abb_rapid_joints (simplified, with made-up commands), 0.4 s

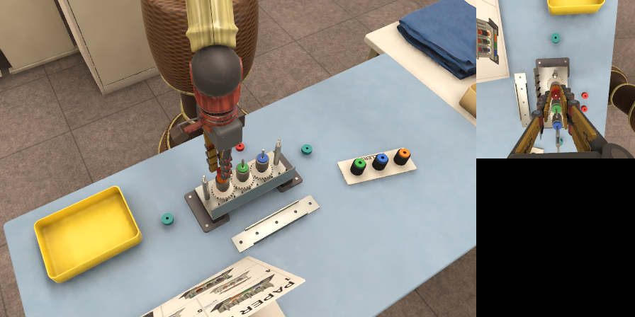R joints -1 27 28 84 0 41 -112, 650 11 129, 0 -1 -100, -92 -40 0, 19. Torso joints 262. Base. Camera 1100 -4 817, -56 6 -82, 12 99 0
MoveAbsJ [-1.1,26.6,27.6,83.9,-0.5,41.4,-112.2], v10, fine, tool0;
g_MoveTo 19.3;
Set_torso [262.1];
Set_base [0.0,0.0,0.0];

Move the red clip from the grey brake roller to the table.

MoveAbsJ [0.4,20.0,28.3,89.5,-0.4,41.9,-113.6], v150, fine, tool0;
g_MoveTo 11.7;
